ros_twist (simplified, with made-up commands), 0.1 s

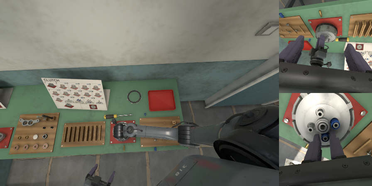R 316 13 858, 0 0 -100, 15 -99 0, 23. L 211 205 1010, 27 -48 -83, 85 53 -2, 94. Base. Head -39 69. Camera 203 -36 1803, 28 -23 -93, -64 -77 0

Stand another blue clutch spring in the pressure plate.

right_twist: {linear: {x: 0.000, y: 0.001, z: 0.060}, angular: {x: 0.00, y: 0.00, z: 0.00}}
right_gripper: {position: 0.032}
left_twist: {linear: {x: 0.000, y: 0.000, z: 0.000}, angular: {x: 0.00, y: 0.00, z: 0.00}}
left_gripper: {position: 0.094}
cmd_vel: {linear: {x: 0.000, y: 0.000}, angular: {z: 0.00}}
head: {pan: 0.00, tilt: 0.00}
